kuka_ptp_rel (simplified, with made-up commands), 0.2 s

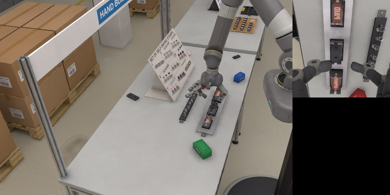R joints 45 39 9 130 -31 15 3, 372 -235 954, 0 0 -100, 95 -32 0, 42, tips 0 -34 158, 30 123 159, 0 32 160, -30 124 157. Torso joints 944. Base. Camera 529 1156 2028, 11 -79 -60, -99 -8 -7

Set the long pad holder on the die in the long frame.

PTP_REL {A1 0.22, A2 -0.14, A3 0.37, A4 -0.56, A5 0.07, A6 0.78, A7 -0.45}
GRIP(42.5)
SET_ring({ring_x 0.0, ring_y 1.0, ring_z -0.1})
